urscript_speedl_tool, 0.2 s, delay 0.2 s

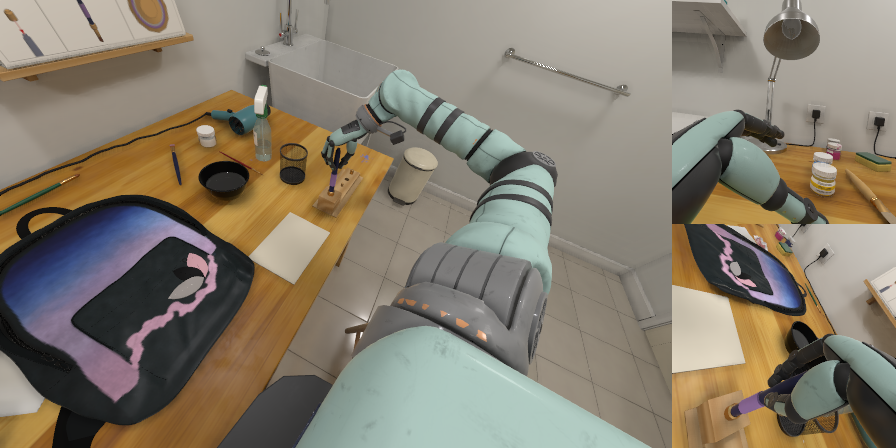R 70 372 508, 0 100 0, -99 1 -15, 5, tips 13 31 104, 20 47 105, 5 50 105. L -456 413 -309, -30 43 85, 91 41 11, 81, tips 13 10 103, 18 -89 104, 3 -89 105. Base. Head -55 43. Camera 532, 14 76 64, 98 -18 0

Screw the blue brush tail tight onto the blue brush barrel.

speedl(in_tool([0.000, 0.000, 0.000, -0.01, 0.02, 1.93]), a=5) # right
rq_move(255) # right
set_thumb([0.000, 0.000, 0.000]) # right
set_index([0.000, 0.000, 0.000]) # right
set_middle([0.000, 0.000, 0.000]) # right
speedl(in_tool([0.000, 0.000, 0.000, 0.00, 0.00, 0.00]), a=5) # left
rq_move(0) # left
set_thumb([0.000, 0.000, 0.000]) # left
set_index([0.000, 0.000, 0.000]) # left
set_middle([0.000, 0.000, 0.000]) # left
set_base([0.000, 0.000, 0.00])
set_head([0.00, 0.00])
